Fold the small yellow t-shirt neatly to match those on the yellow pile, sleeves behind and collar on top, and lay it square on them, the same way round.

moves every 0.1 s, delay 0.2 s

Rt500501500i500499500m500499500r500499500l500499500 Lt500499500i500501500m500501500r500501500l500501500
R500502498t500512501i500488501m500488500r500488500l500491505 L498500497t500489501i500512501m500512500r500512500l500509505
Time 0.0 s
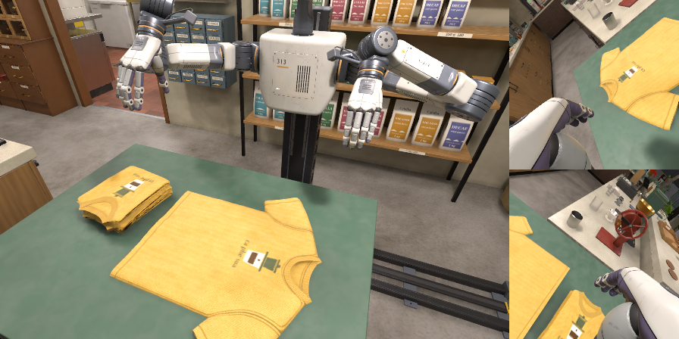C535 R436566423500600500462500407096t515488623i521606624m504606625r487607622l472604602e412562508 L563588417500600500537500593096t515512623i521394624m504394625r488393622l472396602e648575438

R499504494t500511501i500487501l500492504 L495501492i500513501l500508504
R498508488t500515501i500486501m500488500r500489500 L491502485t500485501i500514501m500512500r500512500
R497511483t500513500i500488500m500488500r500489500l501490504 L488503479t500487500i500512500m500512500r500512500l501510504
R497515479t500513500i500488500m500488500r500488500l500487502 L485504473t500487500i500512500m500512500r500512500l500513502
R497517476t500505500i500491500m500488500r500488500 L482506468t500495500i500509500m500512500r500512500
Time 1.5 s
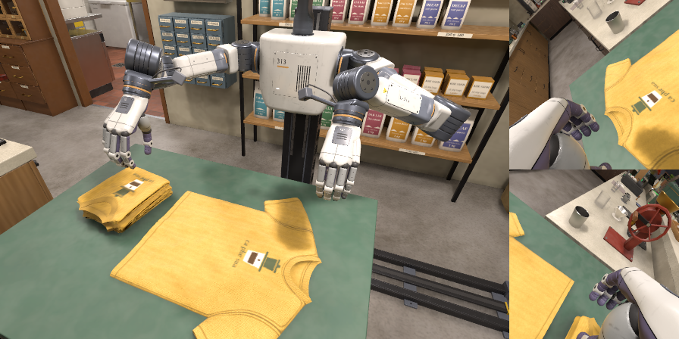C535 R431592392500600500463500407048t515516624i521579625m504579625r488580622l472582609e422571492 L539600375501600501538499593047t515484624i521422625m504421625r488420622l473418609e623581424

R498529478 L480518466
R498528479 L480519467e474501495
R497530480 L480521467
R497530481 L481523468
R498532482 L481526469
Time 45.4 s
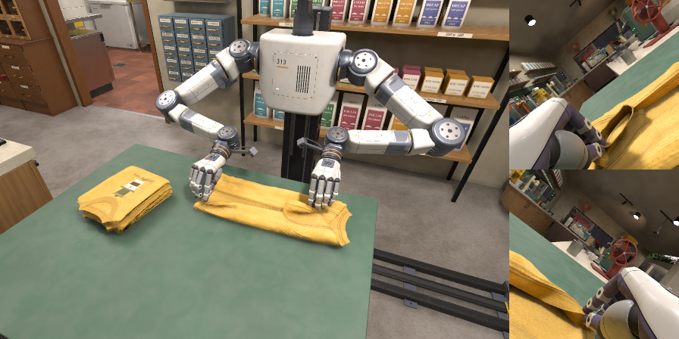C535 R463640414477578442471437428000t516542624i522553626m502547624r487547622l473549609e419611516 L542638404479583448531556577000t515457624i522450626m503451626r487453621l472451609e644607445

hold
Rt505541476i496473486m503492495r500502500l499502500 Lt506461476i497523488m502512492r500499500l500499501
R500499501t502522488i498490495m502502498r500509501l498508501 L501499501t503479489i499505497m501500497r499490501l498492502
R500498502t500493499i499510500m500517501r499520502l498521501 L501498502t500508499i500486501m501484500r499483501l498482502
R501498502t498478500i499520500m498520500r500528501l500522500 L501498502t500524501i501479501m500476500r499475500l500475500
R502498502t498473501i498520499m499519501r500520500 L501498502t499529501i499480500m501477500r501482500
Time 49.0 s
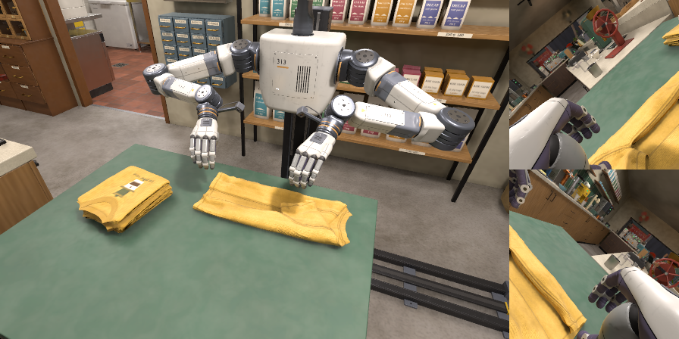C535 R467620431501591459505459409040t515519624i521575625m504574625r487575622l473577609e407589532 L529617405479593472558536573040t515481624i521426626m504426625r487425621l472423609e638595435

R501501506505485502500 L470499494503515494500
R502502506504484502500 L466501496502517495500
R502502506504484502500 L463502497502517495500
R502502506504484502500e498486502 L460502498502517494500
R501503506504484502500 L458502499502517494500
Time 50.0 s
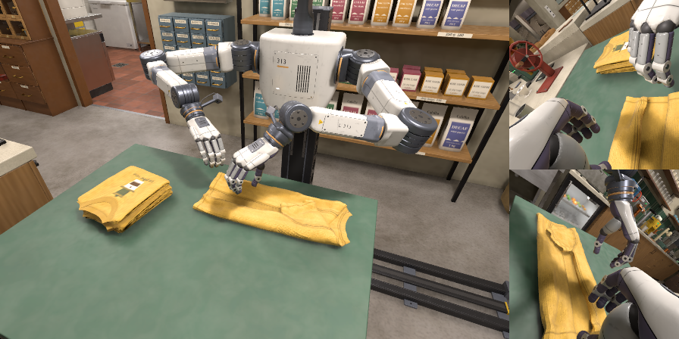C535 R469622438513597478557475422040t515519624i521575625m504574625r487575622l473577609e404577536 L491618402489599494594512531040t515481624i521426626m504426625r487425621l472423609e603588420

R501505502504484502500 L465505504502517494500
R501506501503487502500 L470506505502516495500
R501506500502490502500 L474506506501515495500
R501507500502493501500 L479507507500511496500e469495506
R500509500501496501500e501501495 L481510508500508497500
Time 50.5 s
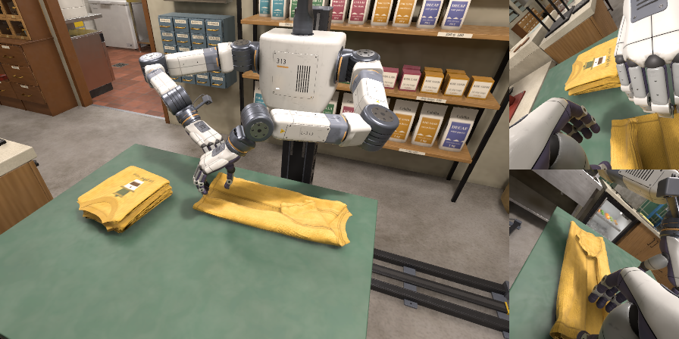C535 R470626439514598488577482438040t515519624i521575625m504574625r487575622l473577609e405578530 L473621405499600500600501501040t515481624i521426626m504426625r487425621l472423609e578586421

R500511501501497501500e500500498 L483514507499506497500
R500511500500497501500 L484517507499506497500
R500512500501497501500 L485518506499505497500
R500511500501497501500 L487518506500505497500
R500510500 L491516505500505498500
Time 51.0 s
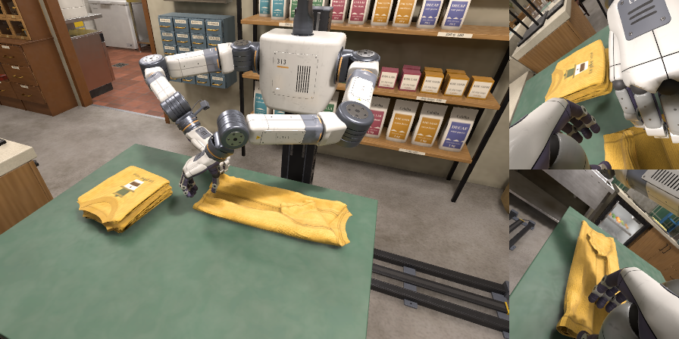C535 R470631439513599491582484444040t515519624i521575625m504574625r487575622l473577609e406580527 L463628408505600499599495487040t515481624i521426626m504426625r487425621l472423609e563586425

R500509500500498501500 L494513503500504498500
R500507500 L495510502
R500505500 L496507502499502499500e495498503
L498504501e497495500
hold
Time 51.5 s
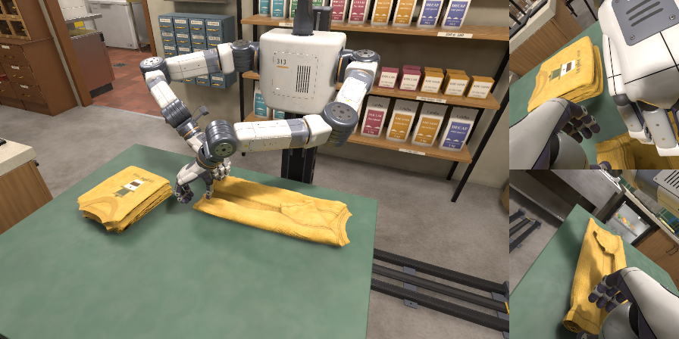C535 R470635440512599492584486447040t515519624i521575625m504574625r487575622l473577609e406582526 L459635410509600499598491480040t515481624i521426626m504426625r487425621l472423609e555588429

hold
hold
hold
R500503500 L500502500
R500506500 L500506500e501500500
R500509500 L500509500e501500500
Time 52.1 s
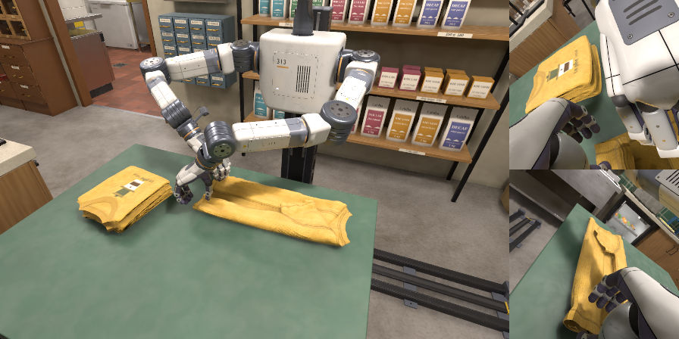C535 R470636440512599492584486447040t515519624i521575625m504574625r487575622l473577609e406582526 L459636410509600498597490479040t515481624i521426626m504426625r487425621l472423609e555587429

R500510500 L500510500e500499500
R500511500 L500511500
R500511500 L500511500
R500510500 L500510500
R500507500 L500507500
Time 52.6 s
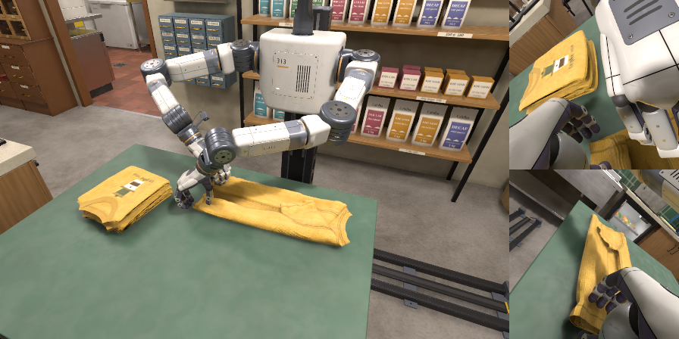C535 R470641440512599492584486447040t515519624i521575625m504574625r487575622l473577609e407584526 L459641410509600498597490479040t515481624i521426626m504426625r487425621l472423609e555587429

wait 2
L500503500
hold
Rt500504500i500495500m500495500r500495500l500494500 Lt500495500i500505500m500505500r500505500l500506500
R501503499499499498500 L502503499
R502503498498499496500i500495500r500495500 L503503499l500506500
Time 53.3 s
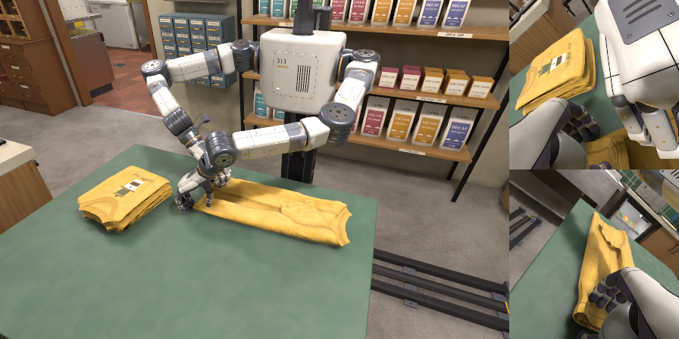C535 R470642440511599492584486447040t515519624i521575625m504574625r487575622l473577609e407585525 L459642410509600498597491479040t515481624i521426625m504426625r487425621l472423609e554589429

R502503498498500496500t500504500i500495500m500495500r500495500l500495500 L504503498500500498500t500496500i500505500m500505500r500505500l500505500
R502504498498500496500t500504500i500495500m500495500r500495500l500495500 L504503499t500496500i500505500m500505500l500505500
R503504498498500496500t500504500i500495500r500494500l500495500 L504503499500500497500i500505500m500505500r500504500l500505500
R503504498498500496500t500504500i500495500m500495500r500494500l500495500 L504503498500500497500t500496500i500505500m500505500r500505500l500505500
R503505498497500496500t500505500i500495500m500495500r500494500l500495500 L504503498499500497500t500496500i500505500m500505500l500505500
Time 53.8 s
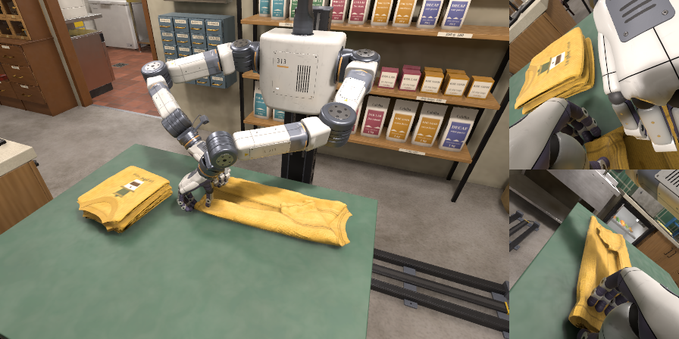C535 R471642439516598490583481448030t515522624i521567625m504567625r487567622l472568609e407586526 L460642410510599498597490479027t515475624i521432625m504433625r487433621l472432609e555589429

R503505498497500495500i500495500r500494500l500495500 L504503498499500496500t500496500i500505500m500505500r500505500l500505500
R503505499497500495500t500504500i500495500m500495500r500494500l500495500 L504503498499500496500t500496500i500506500m500505500r500505500l500505500
R503505498498500496500t500504500i500495500m500495500r500494500l500495500 L503503498499500496500t500496500i500506500m500505500r500505500l500505500
R504504498499500497500t500504500i500494500m500495500r500494500l500495500 L504503498499500496500t500495500i500506500m500505500r500505500l500505500
R504503498t500504501i500494500m500495500r500494500l500495500 L504502498t500495500i500506500m500505500r500505500l500505500
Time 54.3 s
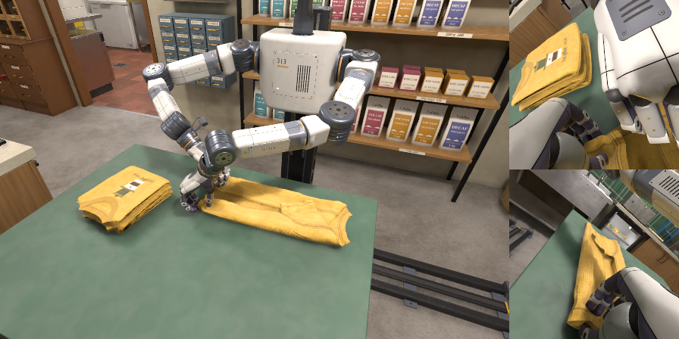C535 R472642438522596485582473449018t515527624i521560626m504560625r487558622l472561609e407588528 L462642410515599497597485479015t515470624i521439626m504440625r487439621l472440609e554587429

R504503498t500504501i500494500m500495500r500494500l500495500 L504502498500500498500t500495500i500506500m500505500r500505500l500505500
R504502498t500504500i500494499m500495500r500494500l500495500 L504502498t500495500i500506500m500505500r500505500l501505500
Rt500506500i500493499m500495500l501495500 Lt500494500i500507499m500506500r500505500l501505500
Rt500507500m500495500l501496500 Lt500493499i500507498m500506499r500505500
R500502499m500495500 Lt500494499i500505499m500504499r500505500
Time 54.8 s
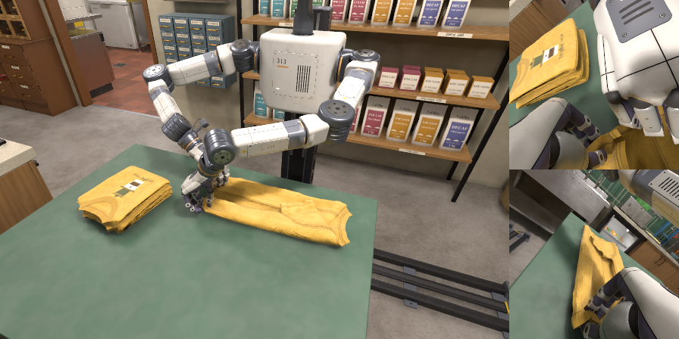C535 R474642437524596484581471449005t515533625i521552626m504553626r487549622l472553609e407589527 L463643410518598496596481479003t515465625i521446626m504447626r487447622l472447609e554587429

Rt500504499m500498499 Lt501479492i499513495m501507496l500501500
Rt502522492i498488495m501493496 Lt504463483i497521491m501511494
Rt504537482i497480490m501489493 Lt506453472i496527486m501514491
Rt507547473i496474486m501486492
Ri497474486
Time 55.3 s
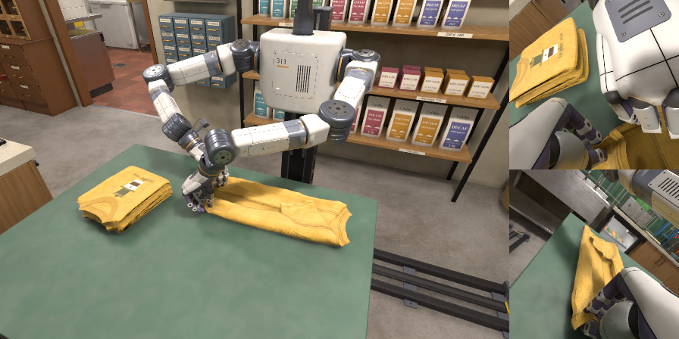C535 R474642437525596484581471449001t515534626i522550625m504550626r487547622l473549609e408590527 L464643410519598496596481479000t516465626i522449626m504449626r487453622l473451609e554587429

hold
Rm501486492 Lt506453473m500515492
R500501500 L500501499
R501498500 L501498499
R502495499501500501500 L502494499500500501500i496527485m502516491
